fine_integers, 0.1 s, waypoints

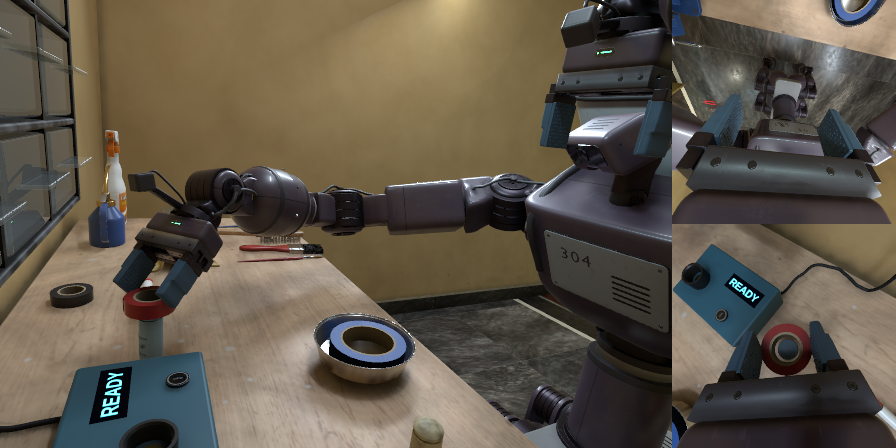R 932 -151 110, 53 55 -64, 72 -70 0, 59. L 478 87 351, -1 0 -100, 0 -100 0, 94. Camera 919 359 333, -42 -87 -24, -91 41 10
93244,-15055,11026,-23717,-10037,-11116,5896,47799,8697,35118,31388,57,-87,9400

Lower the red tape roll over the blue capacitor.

93243,-15059,10426,-23765,-10032,-11053,4900,47743,8700,35062,31410,19,-1,9400
